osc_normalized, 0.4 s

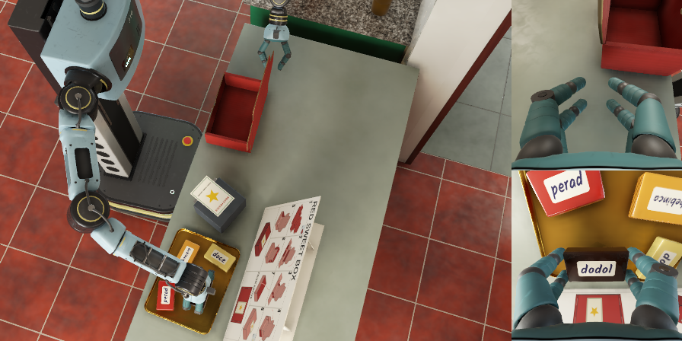R 444 -572 56, 0 0 -100, 7 100 0, 81, tips 19 -49 131, 19 48 131, -19 48 131, -19 -49 131. L 487 216 55, 8 -73 -68, -99 -11 0, 30, tips 18 23 131, 19 -23 131, -19 -23 131, -19 23 131. Base. Camera 657 -760 1685, -8 34 -94, 97 23 0

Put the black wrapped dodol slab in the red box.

[-0.023, 0.224, 0.352, 0.000, 0.000, 0.015, -0.19, 0.000, 0.000, 0.000, 0.000, 0.000, 0.000, 0.000, 0.000, 0.000, 0.000, 0.000, 0.000, 0.000, 0.000, 0.000, 0.000, 0.000, 0.000, 0.46, 0.000, 0.000, 0.000, 0.000, 0.000, 0.000, 0.000, 0.000, 0.000, 0.000, 0.000, 0.000, 0.000, 0.000, 0.000]
